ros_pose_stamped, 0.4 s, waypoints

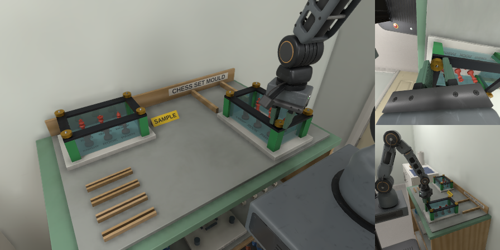R 337 -68 127, 1 0 -100, 94 35 1, 25. Base. Camera 11 418 495, 70 -41 -58, -52 -85 -1
pose: {position: {x: 0.3366, y: -0.0685, z: 0.1270}, orientation: {x: 0.570, y: 0.822, z: 0.002, w: 0.003}}
gripper: {position: 0.0251}
base: {forward: 0.0000, left: 0.0000, turn_left: 0.000}

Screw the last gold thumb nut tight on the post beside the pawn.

pose: {position: {x: 0.3374, y: -0.0675, z: 0.1269}, orientation: {x: 0.871, y: 0.491, z: 0.003, w: 0.000}}
gripper: {position: 0.0213}
base: {forward: 0.0001, left: 0.0000, turn_left: 0.000}
